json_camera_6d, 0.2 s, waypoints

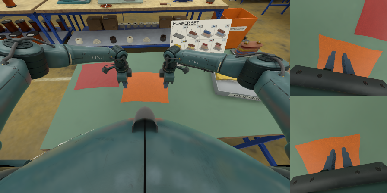R 123 -71 667, 1 57 82, 0 82 -57, 19. L -117 -72 666, 0 57 82, 0 -82 57, 21. Base. Head 0 55. Camera 1418, 0 -57 -82
{"right": {"position": [0.123, -0.071, 0.667], "rotation": [1.000, -0.004, -0.004, 0.001, 0.823, -0.568], "gripper": 0.019}, "left": {"position": [-0.117, -0.072, 0.666], "rotation": [-1.000, 0.003, 0.001, -0.002, -0.822, 0.570], "gripper": 0.021}, "base": [0.000, 0.000, 0.000], "head": [-0.002, 0.962]}

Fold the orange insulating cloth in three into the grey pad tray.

{"right": {"position": [0.123, -0.066, 0.677], "rotation": [1.000, 0.010, -0.014, -0.016, 0.823, -0.568], "gripper": 0.052}, "left": {"position": [-0.116, -0.070, 0.678], "rotation": [-1.000, -0.011, 0.011, 0.016, -0.821, 0.570], "gripper": 0.052}, "base": [0.000, 0.000, 0.000], "head": [0.000, 0.961]}
